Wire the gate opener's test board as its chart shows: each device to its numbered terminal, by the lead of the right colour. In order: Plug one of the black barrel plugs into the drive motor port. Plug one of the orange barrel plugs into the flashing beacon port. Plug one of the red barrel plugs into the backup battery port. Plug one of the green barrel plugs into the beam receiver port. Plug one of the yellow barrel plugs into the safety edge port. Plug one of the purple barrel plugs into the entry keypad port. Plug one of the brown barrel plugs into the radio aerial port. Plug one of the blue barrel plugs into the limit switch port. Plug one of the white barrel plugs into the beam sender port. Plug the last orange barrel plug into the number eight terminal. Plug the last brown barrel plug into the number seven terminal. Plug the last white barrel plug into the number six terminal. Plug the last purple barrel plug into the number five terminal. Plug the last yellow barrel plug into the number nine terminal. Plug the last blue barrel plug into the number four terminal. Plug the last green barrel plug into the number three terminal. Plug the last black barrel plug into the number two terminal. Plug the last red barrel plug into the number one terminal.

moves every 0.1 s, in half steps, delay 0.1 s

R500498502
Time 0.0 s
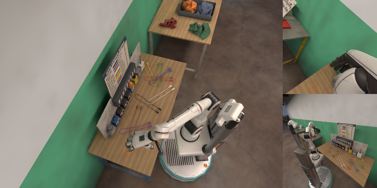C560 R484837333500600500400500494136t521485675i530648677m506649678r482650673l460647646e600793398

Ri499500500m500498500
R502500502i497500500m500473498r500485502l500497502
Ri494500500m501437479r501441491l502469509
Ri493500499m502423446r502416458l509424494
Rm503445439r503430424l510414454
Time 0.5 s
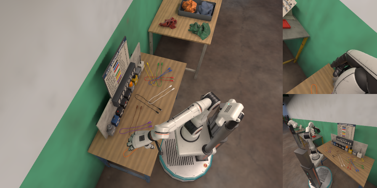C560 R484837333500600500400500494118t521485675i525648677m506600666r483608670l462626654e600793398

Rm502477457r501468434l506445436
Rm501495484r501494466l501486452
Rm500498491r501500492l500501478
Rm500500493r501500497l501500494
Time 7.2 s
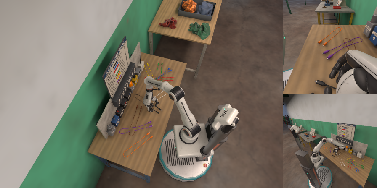C560 R511944460546586478438514423013t524542654i525591656m509562606r486557594l469555585e551831435

R527522469
R522526470
R514528480
R505528493
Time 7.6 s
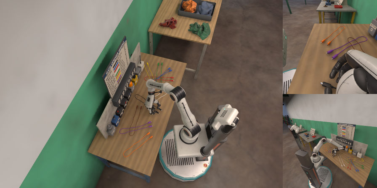C560 R516949454547586478438514423013t524542654i525591656m509562606r486557594l469555585e553829433

R500524500
R500520500
R500510498
hold
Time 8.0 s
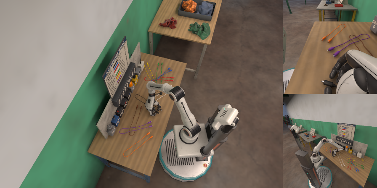C560 R517955454547586478438514423013t524542654i525591656m509562606r486557594l469555585e551831435

hold
R502504498
R502510498
hold
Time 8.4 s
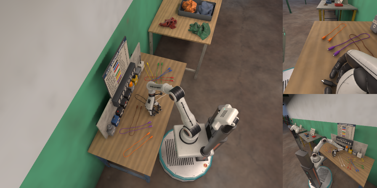C560 R517956454546586478438514423013t524542654i525591656m509562606r486557594l469555585e551831435

hold
Rt499502501i499499501
Rt500504501i500497501
Ri500496501
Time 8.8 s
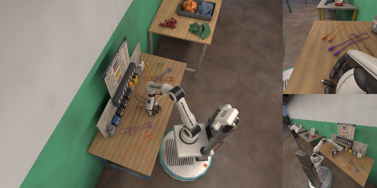C560 R516956454546586479438514423013t525542654i525590655m509562606r486557594l469555585e551831435

Rt499504500i500496501
Ri500496501
Rt498503500i500496501
Ri500496501
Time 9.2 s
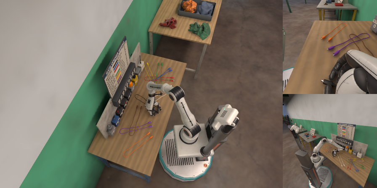C560 R516956454546586479438514423005t526547654i526585656m509562606r486557594l469555585e551831435

Rt498503500i500496501
Rt498503500i500496500
Rt499503501i500496501
Rt499500500i500499500r500500499
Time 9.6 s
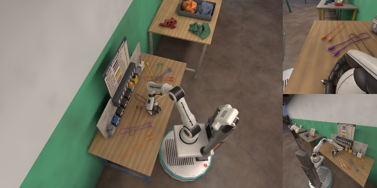C560 R516956454546586479438514423000t525550654i526581656m509562606r486557594l469555585e551831435

Rt499502498i500498498m500500497r500500497l501501498
Rm500500496r500500496l501501496
Rt499504499i500496499m500500495r500500496
Rm500500496r500501496l500501497
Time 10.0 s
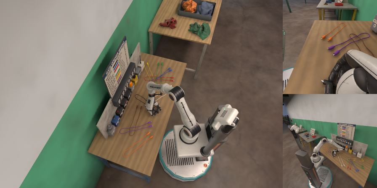C560 R517956454547586479438514423000t526551654i526580656m509562603r486557592l470556583e551831435

hold
Rt499505499m500500497r500501497l500501498
R502502498t500506498i501495498m500500497r500501497l501500498
R502490498502500502500m500501497l501500498
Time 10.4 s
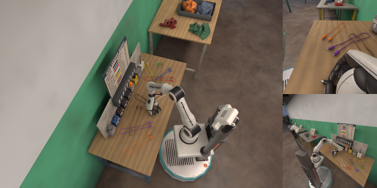C560 R517956454547586479438514423000t526551654i526579656m509562599r486558588l469557579e551831435

R502470498505500503500t500507497i501494497m500501497r500501498l500500498
R502442500509500508500i501493497m500501497r499501497l500501498
R498422502514502511500m500500496r499501496l500501497
R490412508523512517500t500506498i501494498m500500496l501501497
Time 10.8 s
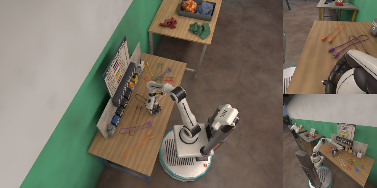C560 R517950454544588482438516423000t525551654i526579657m509563595r486559585l469557577e555826430

R480412516530524524500m500501496r500501497l500501497
R471420525533534527500t500507497i501493497r500502498
R461428533535540529500t501508496i502492496r500502498
R453438540533542531500t501510495i502491495
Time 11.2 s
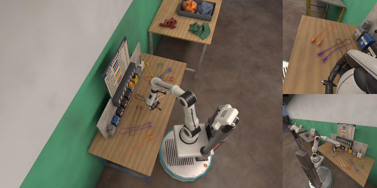C560 R511931459527596497423519439000t525551655i526579657m509564590r486560581l469559573e570814412

R448442545534542531500t501511495
R443444548536544532500t502512494i502489493
R444444546536544534500m500500499
R451446539534542533500t501512494i502489494
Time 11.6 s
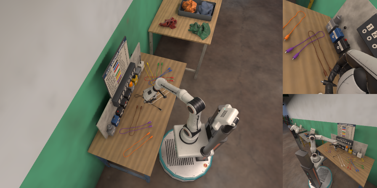C560 R499918470506598517405511472000t525551655i526579657m509564590r486561580l469559573e581810396

R461450531533540531500
R469452522531538531500
R474452517529536530500
R479456512527536528500
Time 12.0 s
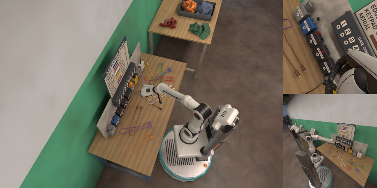C560 R489906478493592539401491504000t525551655i526579657m509564589r486561580l469559573e590809385

R482456509525534526500
R485456503524532525500
R487456502522532525500
R488454500522534525500
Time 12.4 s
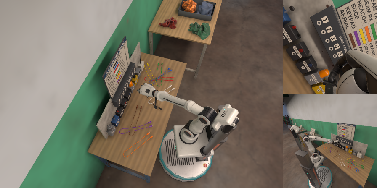C560 R485896482488581557409469526000t525551655i526579657m509564589r486561580l469559573e597810380

R490456500520536524500
R492458498518536524500
R495460497516534522500
R497458495516536522500
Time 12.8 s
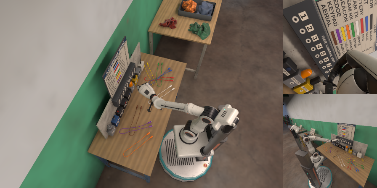C560 R484885483491570571427447543000t525551655i526579657m509564589r486561580l469559573e599810382

R499458494514538523500
R500456490511540525500
R504456489511542527500
R507454483508544530500
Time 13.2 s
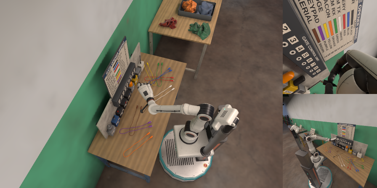C560 R485875482500562578452431555000t525551655i526579657m509564589r486561580l469559573e593809386

R512452480506546532500
R517448475503550535500
R522444470502552541500
R527442467499550545500
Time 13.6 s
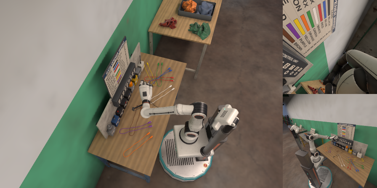C560 R489864477511561579493421561000t525551655i526579657m509564589r486561580l469559573e583809389

R530438461494546548500
R529430455492540551500
R530418451489532553500
R524402450493516547500
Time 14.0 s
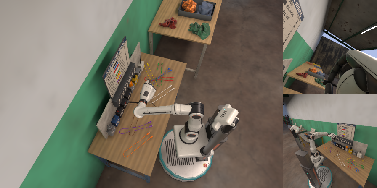C560 R496850468511568572543431558000t525551655i526579657m509564589r486561580l469559573e580809389

R516390452498500542500t502512494
R505378456498492540500
R493374462498488538500
R484374466501488537500
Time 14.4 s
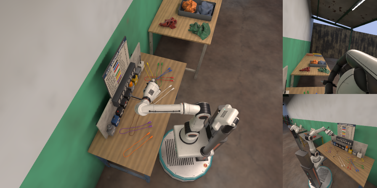C560 R499827456489571569565453559000t525551655i526579657m509564589r486561580l469559573e590809389

R482372468500488539500
R482376468498488538500
R484376470498490538500
R484380470499490536500
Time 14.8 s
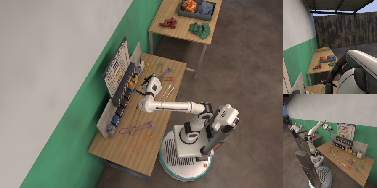C560 R494800449463565566571474566000t525551655i526579657m509564589r486561580l469559573e592809389

R481388472499488535500
R486406477498490530500
R489430484499492524500
R490450488500496518500
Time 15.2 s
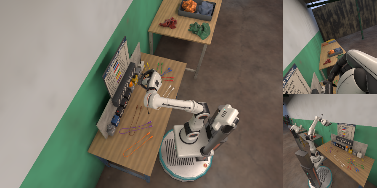C560 R490776442444556561570493571000t525551655i526579657m509564589r486561580l469559573e586809389

R493466493502498513500
R495484497501498506500
R498494500502498502500
Rt502509496i501493496l501501499
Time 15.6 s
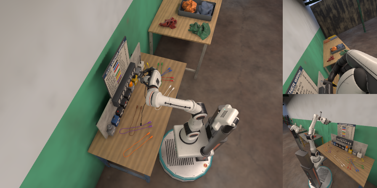C560 R488768440438551560569500572000t525551655i526579657m509564589r486561580l469559573e582809388

Rt501506497i500495497r500501499
hold
hold
R502500502
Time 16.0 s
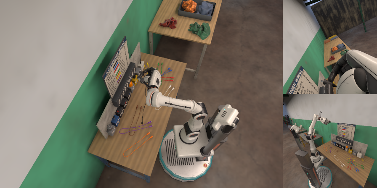C560 R488768440437550560569500572000t526551655i526579657m509564589r486562579l469560572e583809388

R501500504
hold
hold
hold
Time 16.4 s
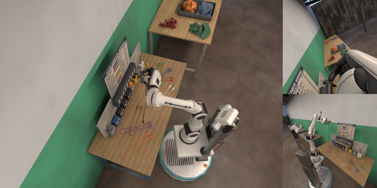C560 R488768441437550560569500572000t526551655i526579657m509564589r486562579l469560572e583809388

R493510493501498496500
R485522483502494492500
R471538464502488488500
R458552447503484484500
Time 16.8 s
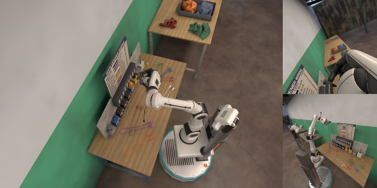C560 R487770439438552559568498574000t526551655i526579657m509564589r486562579l469560572e584809388

R441562427503478486500r499500500
R429558414502470492500
R425540405500466502500t501508497i501494497
R422520401494466511500t501509496i501493496l500499500
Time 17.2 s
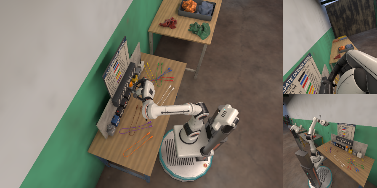C560 R474783423434556550554490583000t526551655i526579657m509564589r485562579l469560572e585809388

R418508398491468516500t502510496i502492496
R417502396489470516500t502511495i502491495
R415498395489474514500t502512494i502489494
R415496397491478513500
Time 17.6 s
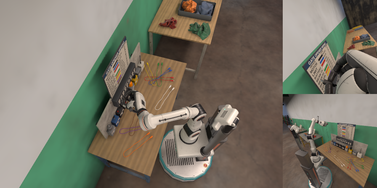C560 R455786399420551531535498594000t526551655i526579657m509564589r485562579l468559572e578810385

R415498397494480511500
R417498398496484511500
R418506400496486509500
R423520407497488505500
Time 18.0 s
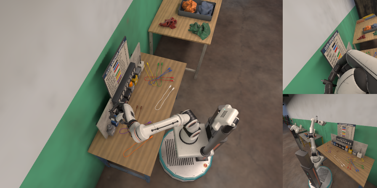C560 R435786376414547519523504597000t526551655i526579657m509564589r485562579l468559572e561814374

R444540434502492500500
R467554463505494495500
R487544485505496493500
R496528497505496493500
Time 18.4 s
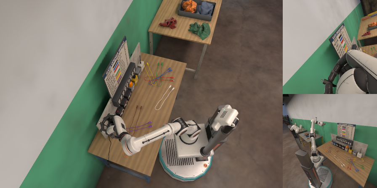C560 R422795360413548515518503598000t526551655i526579657m509564589r485562579l468559572e549821365

R500514500
Rt501508496i502493496
Rt500507497i501494497
Rt500505497i501495498
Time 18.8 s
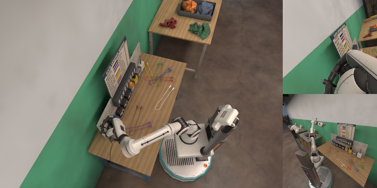C560 R421800359415550515517500599000t526551655i526579657m509564589r485562579l468559572e550820366

hold
hold
R505496505
hold
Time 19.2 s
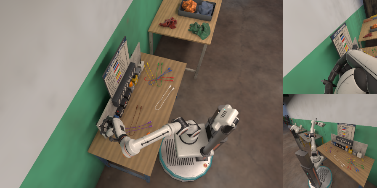C560 R421800359415550514517500599000t526551655i526579657m509564589r485562579l468559572e550820366

R505496505
R503498505
hold
hold
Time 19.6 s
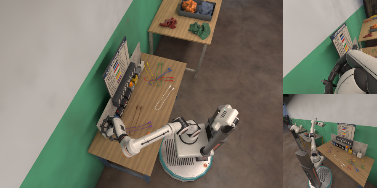C560 R422799359415550514517500599000t526551655i526579657m509564589r485562579l468559572e551820366

R508502512500502498500
R514508521503502495500
R524520535506502491500
R529534547507504487500t501506497i501495497
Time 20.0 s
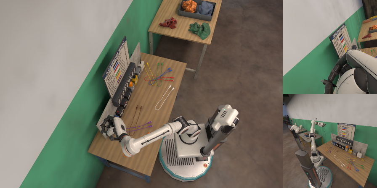C560 R423801361416552516518499598000t526551655i526579657m509564589r485562579l468559572e552819367

R537548558507506485500t501508497i501494497
R540560565507506485500t501509496i501493496
R541566569505504487500t501510496i501492496
R541568571500504490500t501511495i502490495
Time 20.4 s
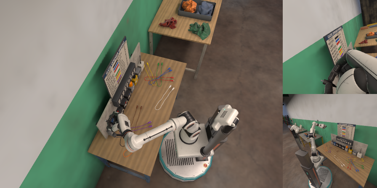C560 R430812373422558521520491598000t526551655i526579657m509564589r485562579l468559572e563813375

R542572574495506493500t501512494i502489494
R544576574493506496500
R547584579487508502500
R549586581483510505500
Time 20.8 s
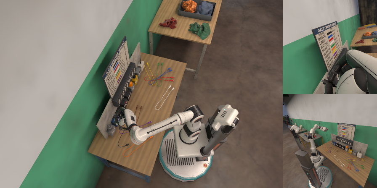C560 R439829389424562522522492597000t526551655i526579657m509564589r485562579l468559572e577810384

R549588581478512506500
R546588577476514507500
R541594571476516505500
R536600562479516504500
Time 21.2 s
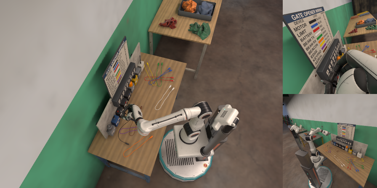C560 R449848406422560518529509595000t526551655i526579657m509564589r485562579l468559572e591809390

R524608544482514498500
R508616520485510491500
R489618494493504482500
R477616471498498477500
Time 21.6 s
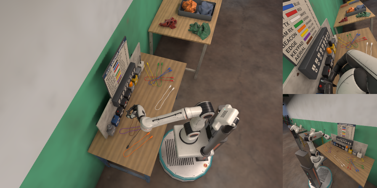C560 R454873416423562517537522590000t526551655i526579657m509564589r485562579l468559572e593809390

R471610460503494476500
R468608455505492475500
R468606455505492475500
R467612453505490476500
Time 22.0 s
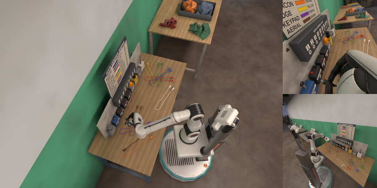C560 R448898408435574516538514591000t526551655i526579657m509564589r485562579l468559572e574810386

R466610454504490478500
R466606458504492482500
R458600467503494486500
R450596476502496488500
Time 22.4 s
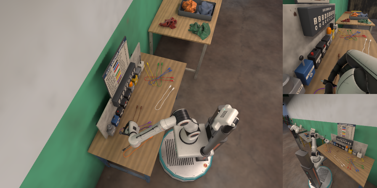C560 R441924398447584516535504594000t526551655i526579657m509564589r485562579l468559572e552817379

R451574492502498492500
R454556503499500496500
R464534507498502500500
R476518507
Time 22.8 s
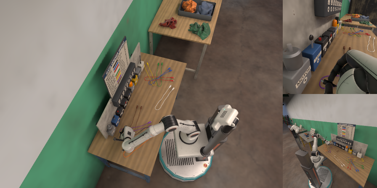C560 R431942395454587518534499594000t526551655i526579657m509564589r485562579l468559572e533828374

hold
hold
R502496502t501510495i502491495
Rt501507497i501494497
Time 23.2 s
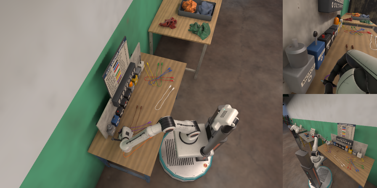C560 R428945395454587517535500594000t526551655i526579657m509564589r485562579l468559572e530831373

Rt501505497i501495497
hold
R500498500
R500498498
